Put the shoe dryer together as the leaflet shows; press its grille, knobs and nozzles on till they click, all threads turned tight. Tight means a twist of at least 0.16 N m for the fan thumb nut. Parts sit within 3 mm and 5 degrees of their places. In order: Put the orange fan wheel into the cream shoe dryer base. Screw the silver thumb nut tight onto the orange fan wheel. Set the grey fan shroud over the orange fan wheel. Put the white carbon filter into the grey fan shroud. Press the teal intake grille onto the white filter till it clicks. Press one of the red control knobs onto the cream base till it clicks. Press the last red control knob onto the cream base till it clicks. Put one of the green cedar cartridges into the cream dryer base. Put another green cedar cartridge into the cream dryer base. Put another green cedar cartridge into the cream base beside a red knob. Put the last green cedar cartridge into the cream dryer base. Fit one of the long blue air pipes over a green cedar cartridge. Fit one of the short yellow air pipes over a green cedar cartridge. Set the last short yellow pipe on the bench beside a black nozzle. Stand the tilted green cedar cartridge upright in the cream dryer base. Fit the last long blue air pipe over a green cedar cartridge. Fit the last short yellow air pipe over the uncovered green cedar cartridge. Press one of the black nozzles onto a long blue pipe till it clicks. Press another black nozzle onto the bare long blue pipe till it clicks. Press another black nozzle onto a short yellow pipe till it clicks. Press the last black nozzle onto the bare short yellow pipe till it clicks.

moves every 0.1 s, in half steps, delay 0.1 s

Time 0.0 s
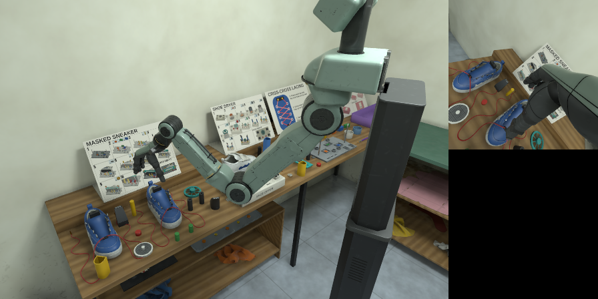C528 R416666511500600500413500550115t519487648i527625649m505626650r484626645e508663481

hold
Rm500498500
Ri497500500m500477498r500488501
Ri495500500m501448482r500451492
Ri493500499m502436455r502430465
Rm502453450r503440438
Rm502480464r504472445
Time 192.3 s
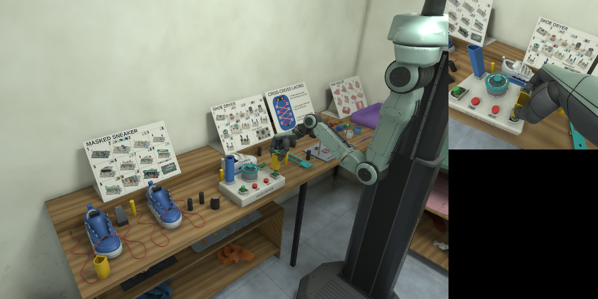C528 R561691589473594480440500580019t519530648i520582650m508554576r487552567e645666512

R500512500
hold
R500500500500500500500
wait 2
R503520500500502500500t503519496
R504536498501504498500
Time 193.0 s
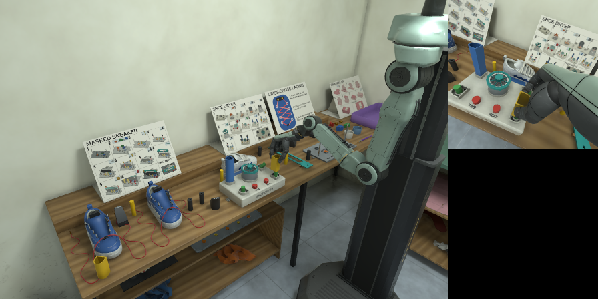C528 R561693589473594479440500580019t519530648i520582650m508554576r487552567e645666512

R502534497
R500522500502502501500
R500516500
R500518500
R500524500
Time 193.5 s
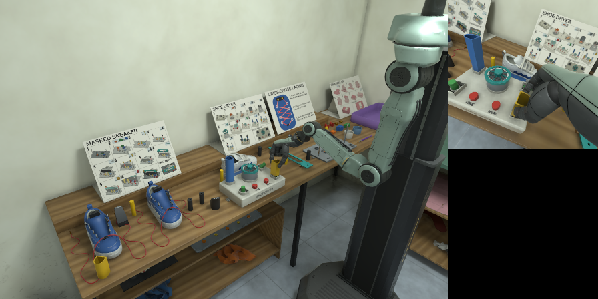C528 R561700588472594480441500581019t520530649i520582650m508554576r487552567e647666509

R500526500
R500518500
hold
hold
R500502500t501515497i501486497
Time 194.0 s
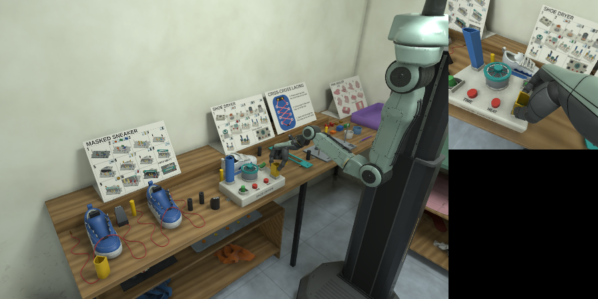C528 R561705589472594481441499581019t520529649i521581650m508554576r487552567e648666509

R500500500t500505499i500495499
Rt500499500i500501500
hold
Rt500499500i500501500
hold
R501496498t500497500i500503500
R500486497t500494500i500507500m500499504r500499504
R497462498500498500500t500491500i500510500m500500507r500498506
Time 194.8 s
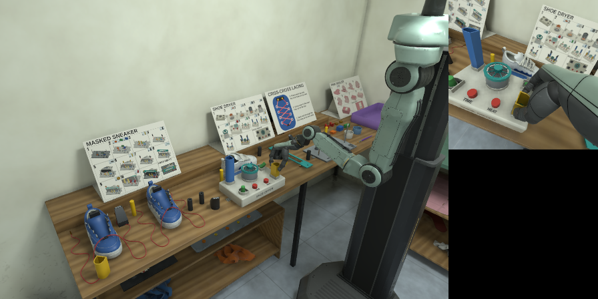C528 R561705589472594481441499581023t520527649i520584650m508554576r487552567e648666509

R490442493501494498500t500491500i500509500m500500507r500499506
R464452464504484495500t500495500m500500507r500499507
R439474435505476494500m500499506r500499506
R425490423505472494500m500499505r500499505
R426496421505470494500r500499503
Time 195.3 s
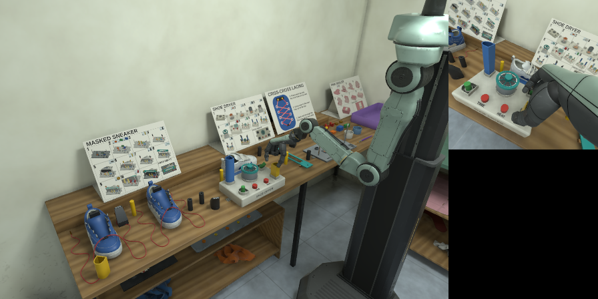C528 R554694581477595480433499574038t520517649i520595650m508553586r487549577e645666511

R426498421506470495500m500500502
R426500421506470495500i499500500
R426500421506470495500
R428498422507472498500
R440500433506476499500
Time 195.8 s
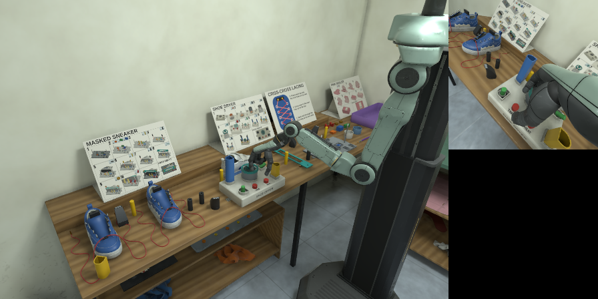C528 R534694559489598482415500552038t520517649i519595650m508552590r487548580e637665513

R454500451504480498500
R475500474
R493498492499496502500
hold
R502500501
